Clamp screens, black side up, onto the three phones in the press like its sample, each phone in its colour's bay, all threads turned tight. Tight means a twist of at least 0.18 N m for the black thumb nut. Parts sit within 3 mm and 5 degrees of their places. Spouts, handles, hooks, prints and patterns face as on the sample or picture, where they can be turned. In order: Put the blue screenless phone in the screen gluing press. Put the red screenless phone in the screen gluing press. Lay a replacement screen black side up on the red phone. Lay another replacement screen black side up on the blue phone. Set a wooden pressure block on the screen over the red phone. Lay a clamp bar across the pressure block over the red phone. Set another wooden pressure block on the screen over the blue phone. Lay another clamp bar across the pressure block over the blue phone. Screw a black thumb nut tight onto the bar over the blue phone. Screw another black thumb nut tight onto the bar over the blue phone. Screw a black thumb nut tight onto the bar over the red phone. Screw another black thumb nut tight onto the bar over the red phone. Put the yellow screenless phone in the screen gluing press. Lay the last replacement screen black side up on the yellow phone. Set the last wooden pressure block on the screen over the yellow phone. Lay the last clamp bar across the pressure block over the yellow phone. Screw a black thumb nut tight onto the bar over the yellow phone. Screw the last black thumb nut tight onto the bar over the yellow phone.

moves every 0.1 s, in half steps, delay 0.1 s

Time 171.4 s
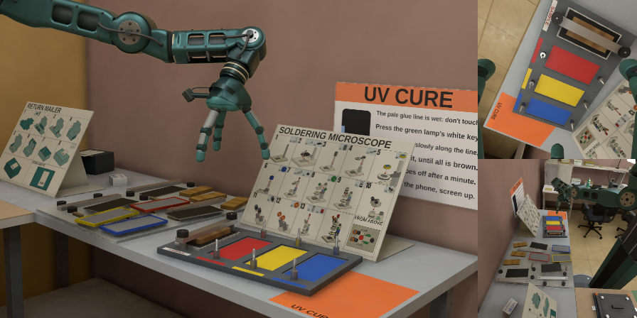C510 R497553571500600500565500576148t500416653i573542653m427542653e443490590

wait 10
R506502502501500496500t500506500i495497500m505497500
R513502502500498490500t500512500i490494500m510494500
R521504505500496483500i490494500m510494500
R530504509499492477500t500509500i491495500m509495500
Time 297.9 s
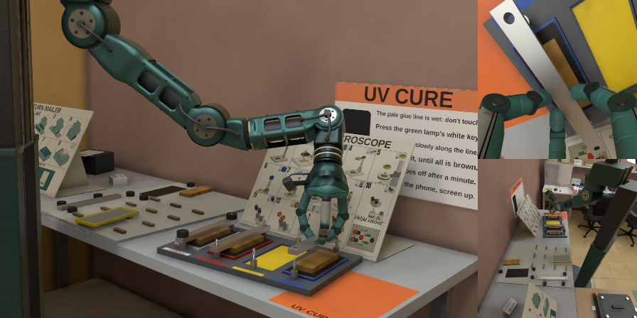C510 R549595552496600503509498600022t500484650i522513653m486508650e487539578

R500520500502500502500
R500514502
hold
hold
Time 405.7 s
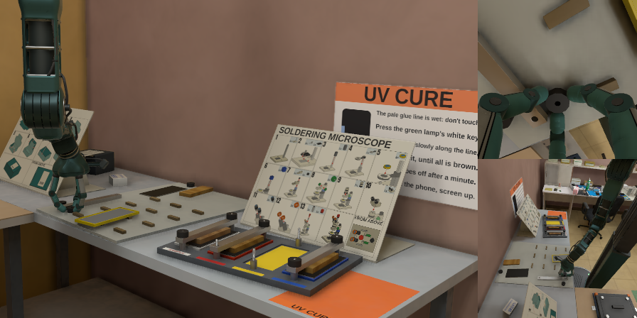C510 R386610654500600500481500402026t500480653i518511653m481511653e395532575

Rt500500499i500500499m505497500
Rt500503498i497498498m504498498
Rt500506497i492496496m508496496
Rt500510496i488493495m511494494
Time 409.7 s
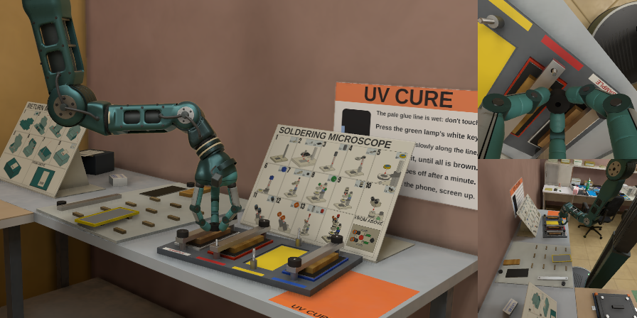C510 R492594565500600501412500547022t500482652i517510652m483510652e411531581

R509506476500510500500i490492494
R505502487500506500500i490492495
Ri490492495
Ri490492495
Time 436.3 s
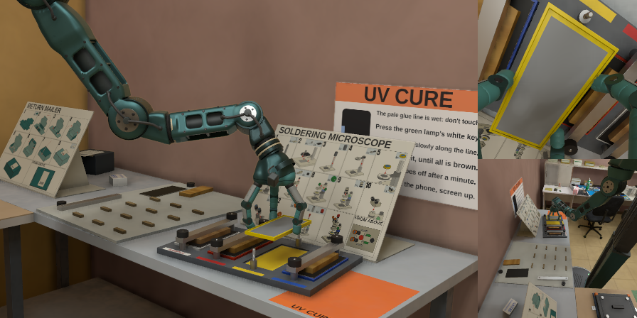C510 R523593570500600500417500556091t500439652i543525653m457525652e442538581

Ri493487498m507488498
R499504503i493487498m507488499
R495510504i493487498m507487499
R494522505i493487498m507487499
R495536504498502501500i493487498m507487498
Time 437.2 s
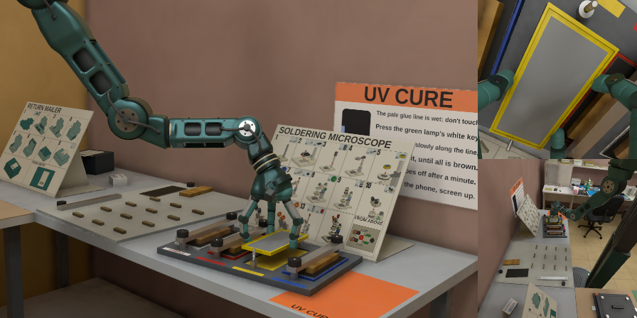C510 R522603571499600500418500557091t500439652i543525652m457525652e442538582

R500522500t500511500i496494500m504494500
Rt500501500i499499500m501499500
Rt500499500i501500500m499500500
Rt500499500i501501500m498501500
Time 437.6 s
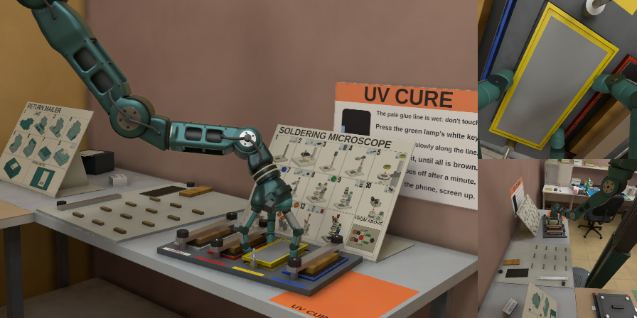C510 R522608571500600500418500557092t500438652i544525652m456525652e443537582

Rt500499500i502501500
Rt500499500i503502500m497502500
Rt500494500i512507500m488507500
Rt500496500i514508500m486508500
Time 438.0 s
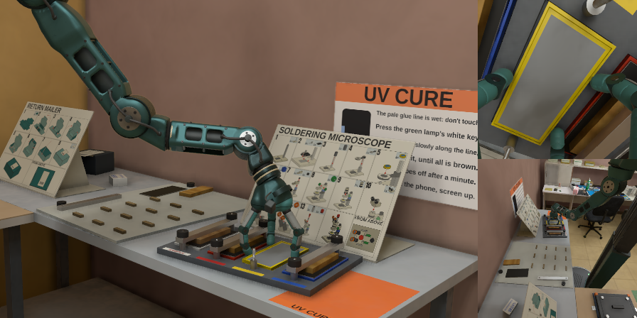C510 R522608571500600500418500557095t500436652i544526652m456526652e443537582

Rt500499500i514508500m486508500
Rt500503500i509505499m490506499
Rt500505500i506504499
hold
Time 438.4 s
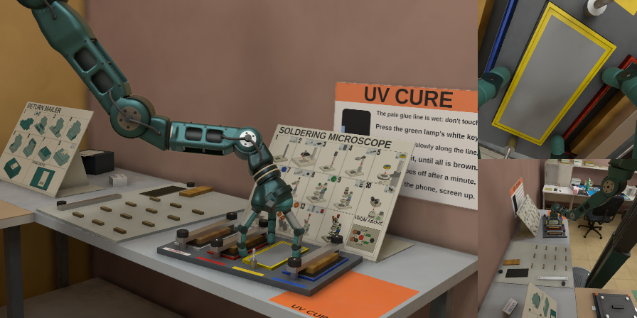C510 R522608571500600500418500557116t500433652i557533652m443533652e443537582

R497502499i503502500m498501500
R501502497i502501500
R504500494m500500501
R506500493i499500500m502499500
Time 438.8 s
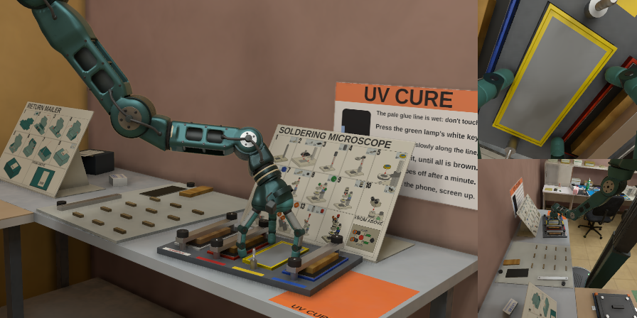C510 R523608571500600500418500557117t500437652i559534652m440535652e444536582

R504500494t500502501i495497501m506497501
R502502495t500508500i487492501m514492501
R502500495t500513500i480489501m520488501
R500502496t500513500i481489500m519489500
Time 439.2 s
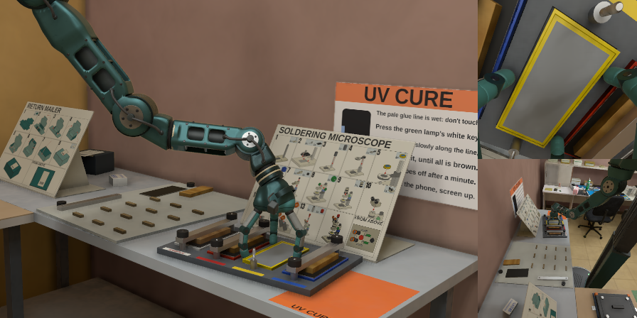C510 R524608570500600500418500557111t500439653i556532653m444532652e445536581

R501504497i488493500m512493500
Rt500501500i500500499m500500499
R502506499t500494500i507504499m494504499
R500502500
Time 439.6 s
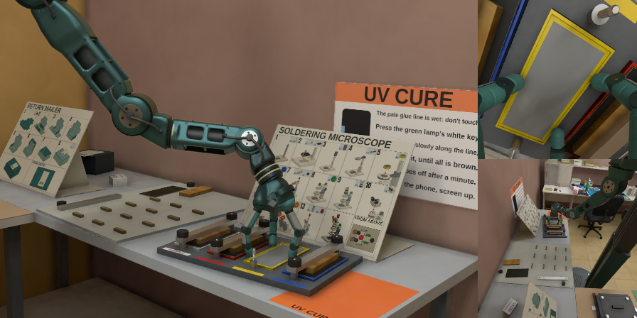C510 R523608569500600500418500557087t500449653i545526653m455526653e445535581

R498500501t500490500i508504500m493504500
Rt500501500i496498500m504498500
Rt500496500i502501500m497502500
Rt500496500i503502500m497502500
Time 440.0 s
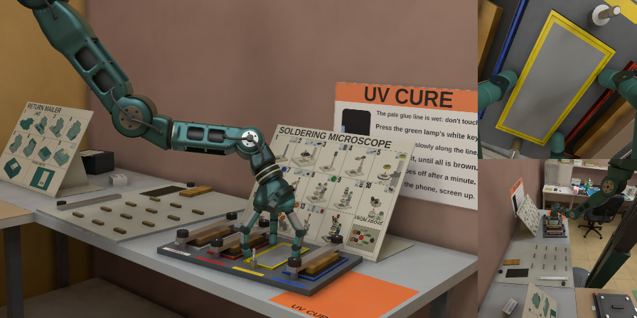C510 R523608569500600500418500557103t500441653i552530653m448530652e444536581

hold
hold
hold
R500490500
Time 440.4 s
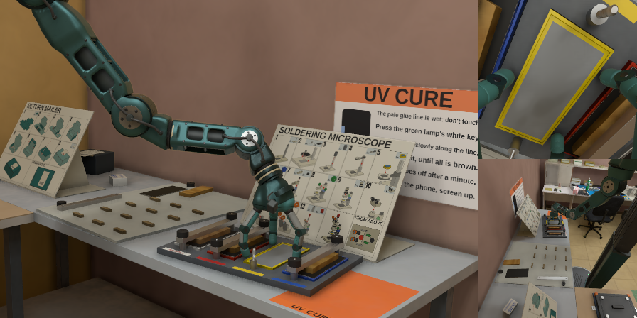C510 R523608569500600500418500557109t500437653i554531653m446531652e444536581

R499476503
R497458508500504500500
R490446518500508500500t500506500i498499500m502499500
R479442540500512500500t500508500i496498500m504497500
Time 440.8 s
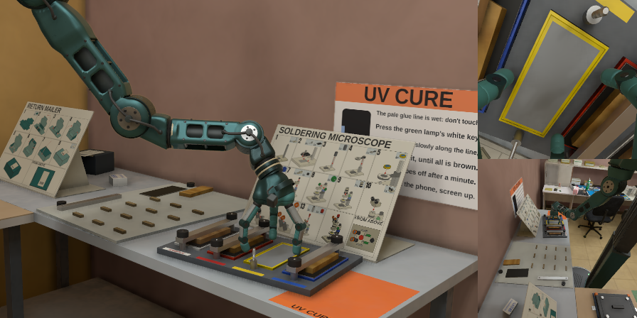C510 R523603570500600500418500558110t500437653i555532653m446531652e443537582

R465448567500516500500
R452458592500520500500t500502500i496498500m504497500
R443472610501522502500i496498500m504497500
R440484618501522502500i496498500
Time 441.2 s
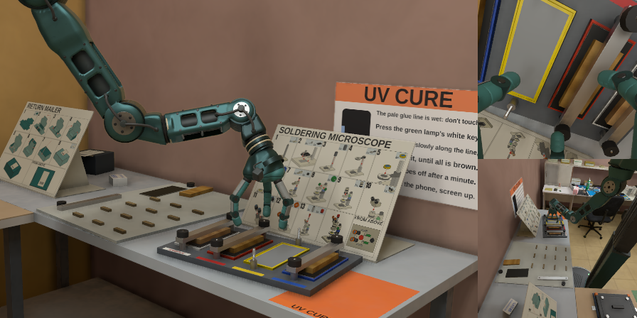C510 R515591585501600500426501568098t500444653i551529653m450529652e436541590

R440492618501522502500t500501500i497498500
R440500618501522502500t500502500
R440502618501524502500i495497500m505497500
R440504618501524502500t500501500i499500500m501500500
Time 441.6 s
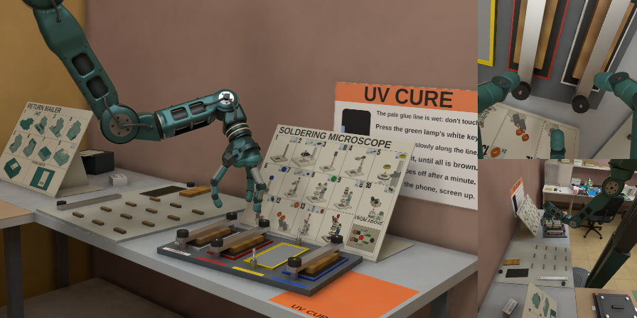C510 R504590607500600500437500577094t500444653i548527653m453527652e431542597

R440506618501522502500t500503500i496497500m504497500
R440510620500522500500t500501500i502501500m498501500
R441514615500522500500
R445516606501520502500
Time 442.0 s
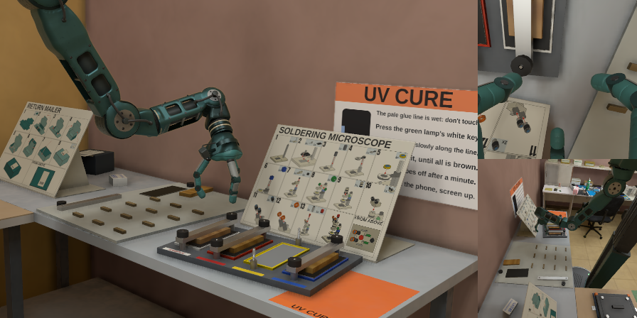C510 R491591631501600500450500587088t500447653i545526653m456526652e429541608

R450520593501518502500
R461522577503514501500
R470524560503512501500
R481522540503508501500
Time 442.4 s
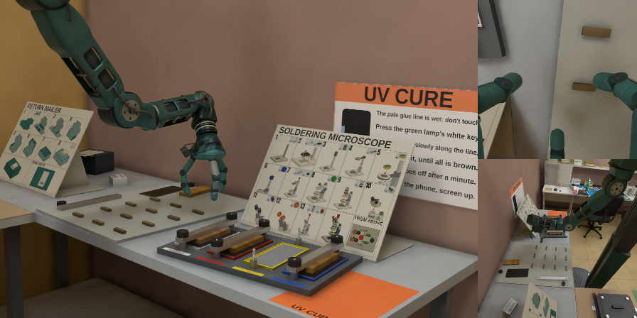C510 R481595651500600500462501593091t500446653i547527653m453527652e429536619

R487518524501506502500
R493510510
hold
hold
